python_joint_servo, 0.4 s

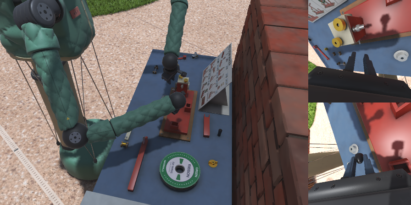R joints 26 34 -39 98 80 -97 148, 642 -145 120, -38 47 -79, 85 -15 -50, 22. L joints 90 20 -123 106 79 -80 60, 647 51 165, 0 37 -93, -49 -81 -32, 23. Torso joints 864. Base. Camera 800 -1126 1131, -15 70 -70, 98 22 0
right.servo_j([0.458, 0.589, -0.682, 1.718, 1.389, -1.693, 2.592])
right.gripper.move(0.022)
left.servo_j([1.570, 0.346, -2.147, 1.844, 1.376, -1.395, 1.047])
left.gripper.move(0.023)
torso.move(0.864)
base.move(0.000, 0.000, 0.000)

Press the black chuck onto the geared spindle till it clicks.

right.servo_j([0.468, 0.443, -0.600, 1.547, 1.542, -1.628, 2.562])
right.gripper.move(0.000)
left.servo_j([1.541, 0.490, -2.127, 1.954, 1.291, -1.322, 1.333])
